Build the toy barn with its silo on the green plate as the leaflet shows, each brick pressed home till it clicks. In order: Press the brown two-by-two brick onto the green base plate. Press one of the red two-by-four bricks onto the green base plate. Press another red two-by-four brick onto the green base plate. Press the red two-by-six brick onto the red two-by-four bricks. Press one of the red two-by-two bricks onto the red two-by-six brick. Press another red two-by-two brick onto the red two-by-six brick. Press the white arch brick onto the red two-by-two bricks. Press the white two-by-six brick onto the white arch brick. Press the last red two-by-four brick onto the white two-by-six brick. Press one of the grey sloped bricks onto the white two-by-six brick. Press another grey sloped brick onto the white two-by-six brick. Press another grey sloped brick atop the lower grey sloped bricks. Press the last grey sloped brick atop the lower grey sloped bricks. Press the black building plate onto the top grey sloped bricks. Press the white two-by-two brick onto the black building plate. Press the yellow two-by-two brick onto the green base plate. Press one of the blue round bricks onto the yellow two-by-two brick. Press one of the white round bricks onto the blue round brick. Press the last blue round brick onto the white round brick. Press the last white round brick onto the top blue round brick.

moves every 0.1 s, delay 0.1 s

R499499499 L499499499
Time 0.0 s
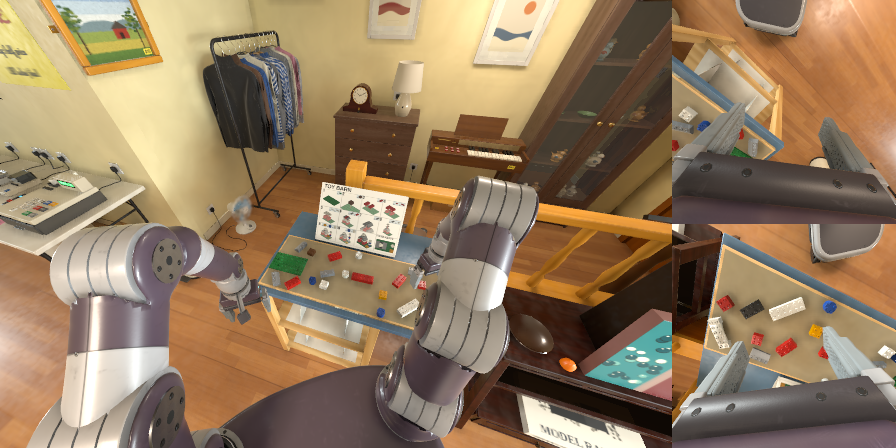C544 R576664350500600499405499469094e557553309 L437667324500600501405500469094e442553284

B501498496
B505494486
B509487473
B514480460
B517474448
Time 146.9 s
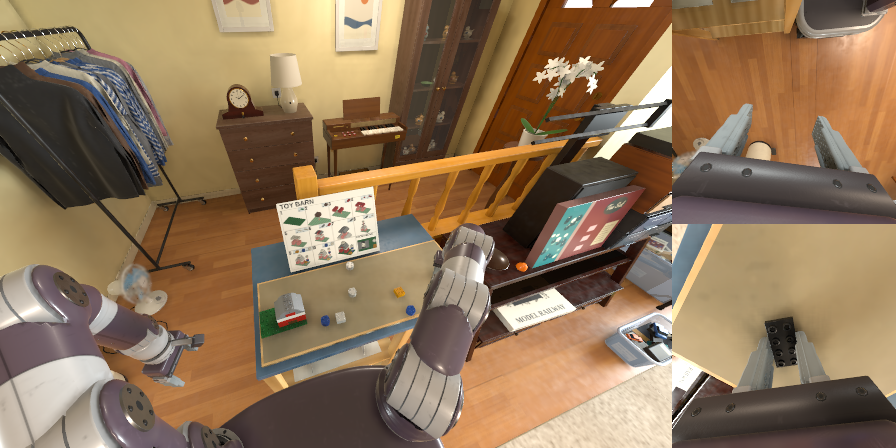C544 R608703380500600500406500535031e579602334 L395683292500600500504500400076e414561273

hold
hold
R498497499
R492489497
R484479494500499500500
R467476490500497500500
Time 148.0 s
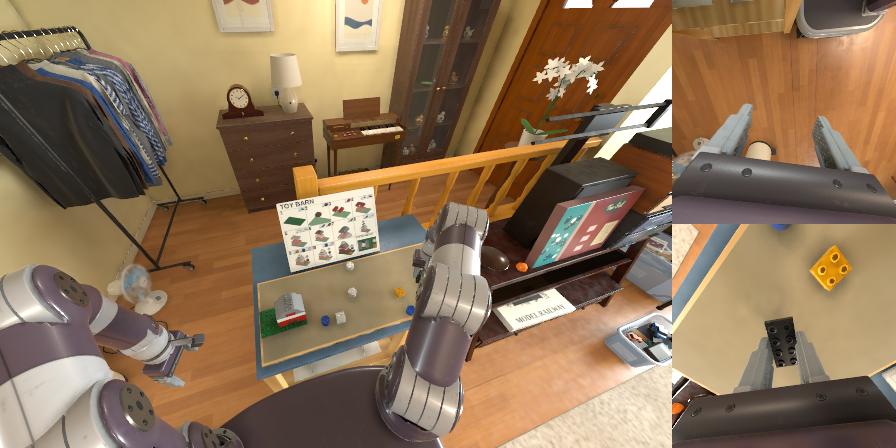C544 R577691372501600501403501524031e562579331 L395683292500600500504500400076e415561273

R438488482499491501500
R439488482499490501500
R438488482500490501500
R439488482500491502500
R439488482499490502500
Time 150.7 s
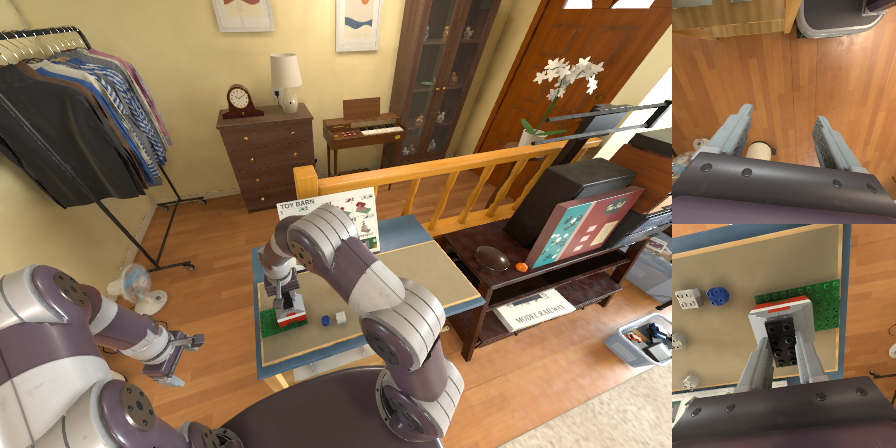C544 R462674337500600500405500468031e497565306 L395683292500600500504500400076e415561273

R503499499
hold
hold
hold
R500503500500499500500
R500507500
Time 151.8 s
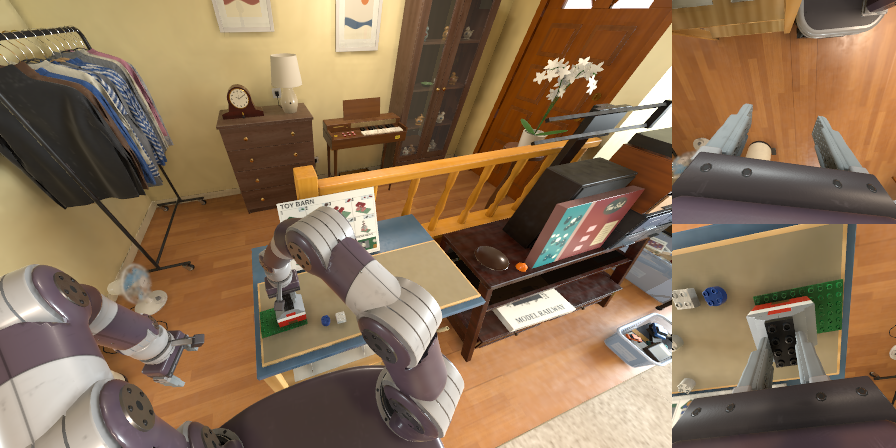C544 R461677338500600500406500467031e496567308 L395683292500600500504500400076e415562274

R501514499
R501512499
R502511499
R502506499
R502501499
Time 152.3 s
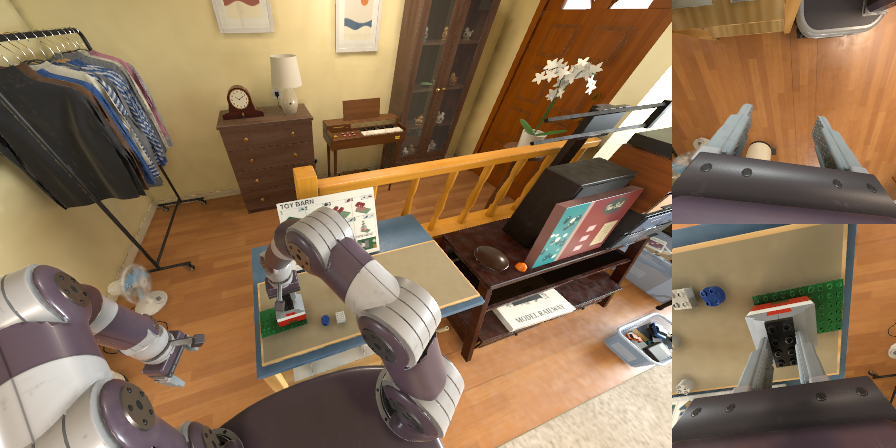C544 R461678338499600500406500467031e495567309 L395683293500600500504500400076e414562274

R502500499
hold
hold
R501499499499500500515
R501498499
R501495499
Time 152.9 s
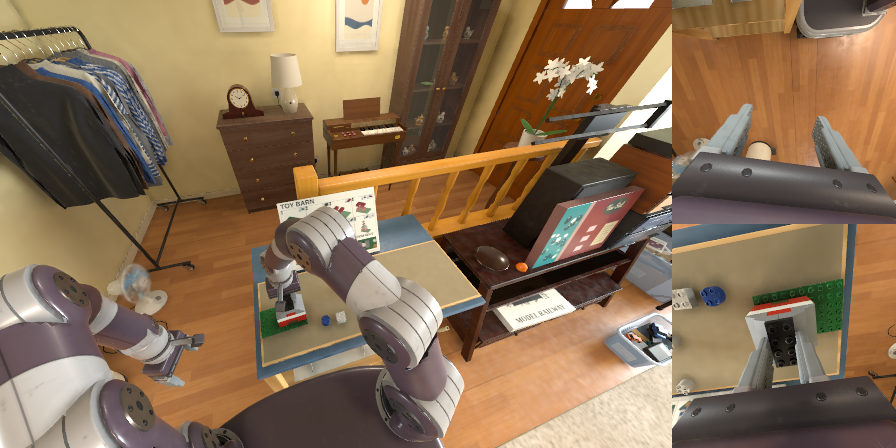C544 R462678338500600500406499467045e496567308 L395683292500600500504500400076e415561274

R502490499
R505479499
R511472499
R528476497500501500500
R545488496500502499500
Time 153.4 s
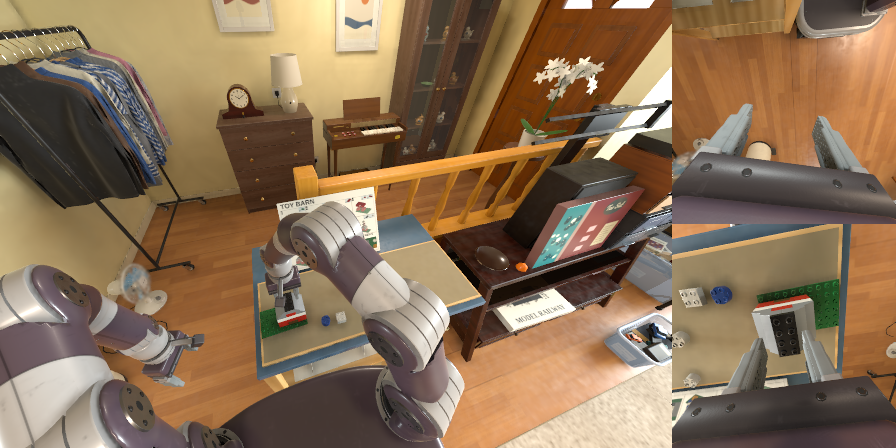C544 R463670337499600500406499467046e500562305 L395683292500600500504500400076e415561273

R552505496500502499500
R552521496500502499500
R551532495500503499500
R548537496500503500500
R545538496501503500500
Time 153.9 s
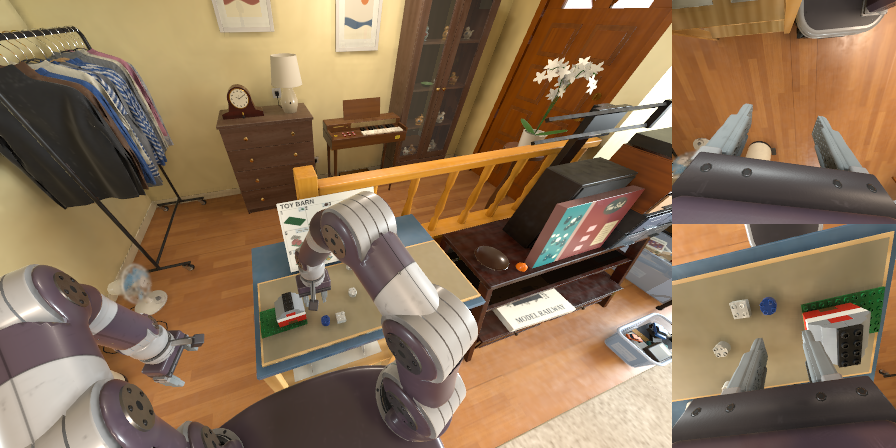C544 R490677336499600499404499471046e512560309 L395683292500600500504500400076e415561274

R541537496
R531533496501502499500
R519526498
R509515499
hold
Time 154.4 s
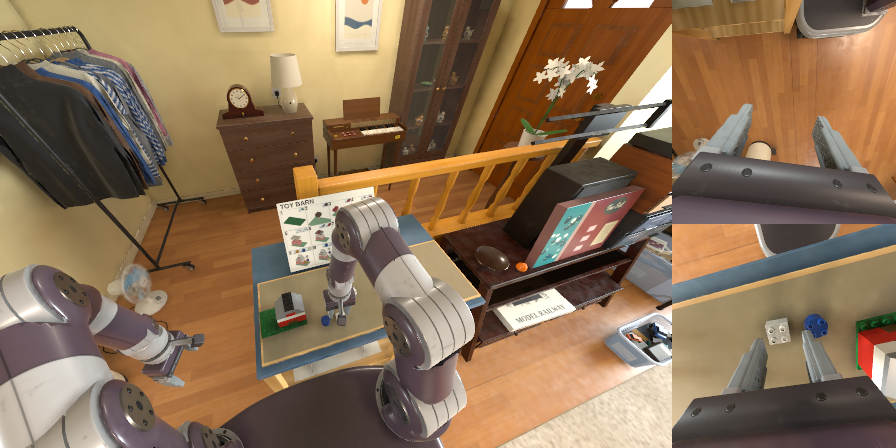C544 R505693335500600500403500475046e515569317 L395683292500600500504500400076e415561273

hold
hold
R502503500
R503508500
R503513500
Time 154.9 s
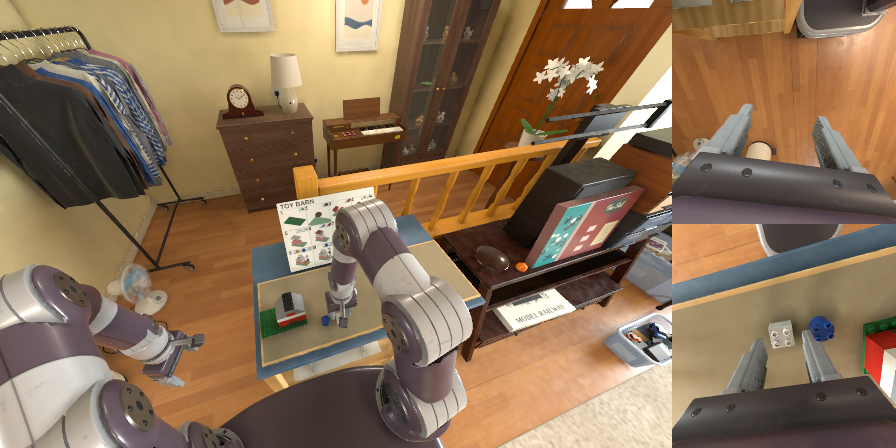C544 R506694335500600500403500474046e515569317 L395683292500600500504500400076e415561274

R502516500
R501512500
R501507499
hold
hold
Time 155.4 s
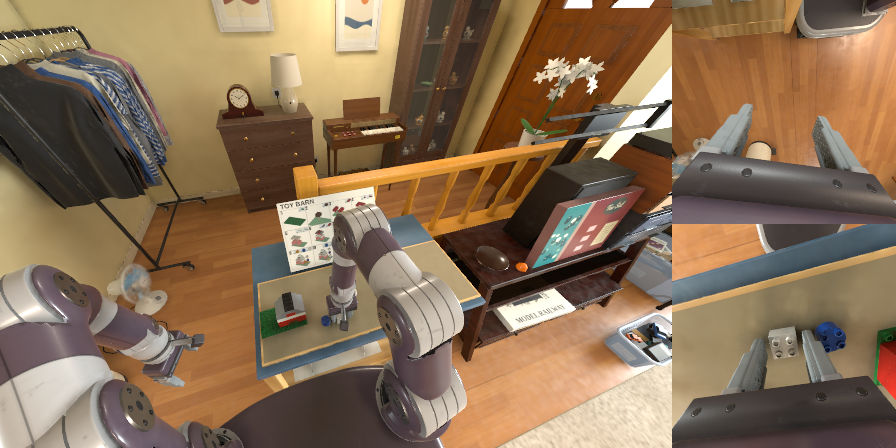C544 R506701335500600500403500474046e514575321 L395683292500600500504500400076e415561273

R500499500
hold
R500499500500500500460
R501499499500500500460
R501499499500500500469
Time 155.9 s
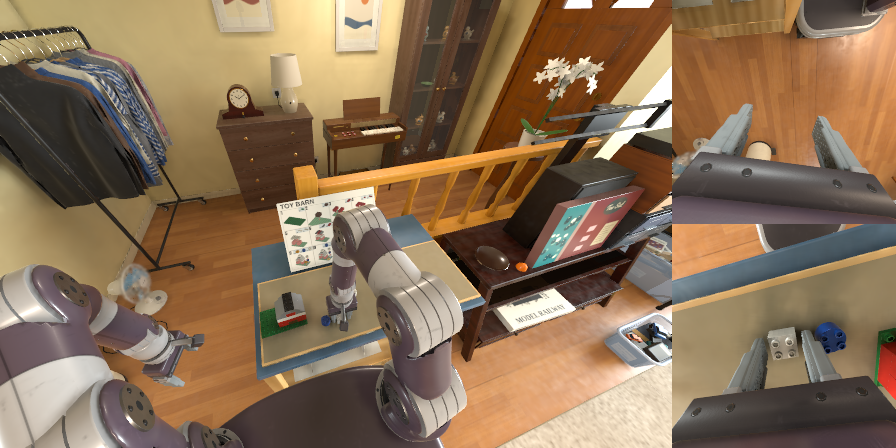C544 R506701335500600500403500475031e513575321 L395683292500600500504500400076e415561273

hold
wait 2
R501498499
R500487499
R498474500
R490460500500499500500
